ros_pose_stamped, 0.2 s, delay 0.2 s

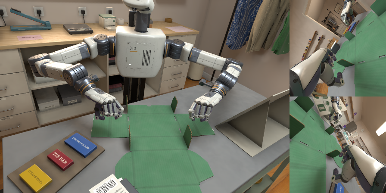R 604 -155 73, 43 18 -88, 33 88 35, 28, tips 16 17 106, 16 77 107, 6 44 75, -10 40 67, -22 39 60. L 623 193 82, 44 -21 -87, -37 84 -39, 28, tips 16 -17 106, 16 -76 108, 6 -44 74, -10 -40 66, -22 -39 59. Base. Camera 1174 -130 562, -83 15 -54, 11 99 10
right_pose: {position: {x: 0.6036, y: -0.1549, z: 0.0729}, orientation: {x: 0.205, y: 0.948, z: 0.139, w: 0.197}}
right_gripper: {position: 0.0279}
right_thumb: {thumb_x: 0.0162, thumb_y: 0.0173, thumb_z: 0.1064}
right_index: {index_x: 0.0161, index_y: 0.0767, index_z: 0.1072}
right_middle: {middle_x: 0.0060, middle_y: 0.0436, middle_z: 0.0747}
right_ring: {ring_x: -0.0101, ring_y: 0.0397, ring_z: 0.0667}
right_little: {little_x: -0.0216, little_y: 0.0390, little_z: 0.0600}
left_pose: {position: {x: 0.6225, y: 0.1925, z: 0.0821}, orientation: {x: -0.229, y: 0.940, z: -0.160, w: 0.197}}
left_gripper: {position: 0.0278}
left_thumb: {thumb_x: 0.0163, thumb_y: -0.0171, thumb_z: 0.1065}
left_index: {index_x: 0.0161, index_y: -0.0762, index_z: 0.1076}
left_middle: {middle_x: 0.0060, middle_y: -0.0436, middle_z: 0.0741}
left_ring: {ring_x: -0.0098, ring_y: -0.0401, ring_z: 0.0660}
left_little: {little_x: -0.0215, little_y: -0.0392, little_z: 0.0592}
base: {forward: 0.0000, left: 0.0000, turn_left: 0.000}

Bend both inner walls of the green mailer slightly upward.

right_pose: {position: {x: 0.5670, y: -0.2112, z: 0.0334}, orientation: {x: 0.183, y: 0.961, z: 0.082, w: 0.190}}
right_gripper: {position: 0.0276}
right_thumb: {thumb_x: 0.0163, thumb_y: 0.0173, thumb_z: 0.1064}
right_index: {index_x: 0.0160, index_y: 0.0767, index_z: 0.1072}
right_middle: {middle_x: 0.0060, middle_y: 0.0436, middle_z: 0.0746}
right_ring: {ring_x: -0.0102, ring_y: 0.0398, ring_z: 0.0665}
right_little: {little_x: -0.0213, little_y: 0.0389, little_z: 0.0601}
left_pose: {position: {x: 0.5729, y: 0.2634, z: 0.0541}, orientation: {x: -0.203, y: 0.955, z: -0.102, w: 0.193}}
left_gripper: {position: 0.0275}
left_thumb: {thumb_x: 0.0163, thumb_y: -0.0167, thumb_z: 0.1062}
left_index: {index_x: 0.0156, index_y: -0.0769, index_z: 0.1077}
left_middle: {middle_x: 0.0060, middle_y: -0.0436, middle_z: 0.0739}
left_little: {little_x: -0.0213, little_y: -0.0392, little_z: 0.0593}
base: {forward: -0.0001, left: 0.0001, turn_left: 0.000}
